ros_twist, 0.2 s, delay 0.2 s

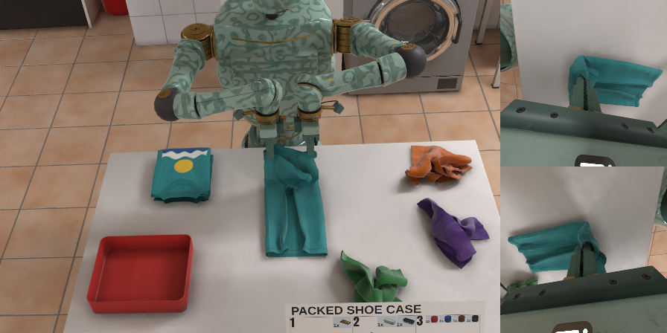R 479 -15 137, 13 1 -99, -99 -2 -13, 2. L 469 103 136, 12 0 -99, 99 3 12, 3. Base. Camera 1849 70 1455, -71 -8 -71, -3 100 -8

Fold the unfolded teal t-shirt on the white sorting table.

right_twist: {linear: {x: 0.127, y: 0.004, z: 0.020}, angular: {x: -0.03, y: -0.08, z: 0.00}}
right_gripper: {position: 0.000}
left_twist: {linear: {x: 0.131, y: 0.002, z: 0.017}, angular: {x: -0.02, y: -0.09, z: 0.00}}
left_gripper: {position: 0.000}
cmd_vel: {linear: {x: 0.000, y: 0.000}, angular: {z: 0.00}}
